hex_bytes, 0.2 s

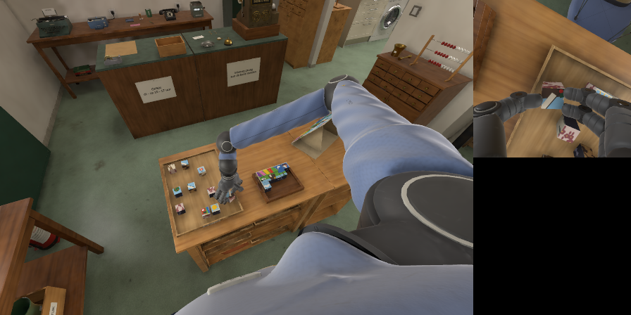R -37 896 490, 0 100 0, -71 0 -70, 32, tips 0 -27 158, 15 27 160, -15 27 160. Base. Head -28 50. Camera 959, 0 77 64, 100 0 0

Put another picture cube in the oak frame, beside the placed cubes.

86274D6B27FC7FA708E2880080C7FA8007E67FA8007E67FA800800800800800
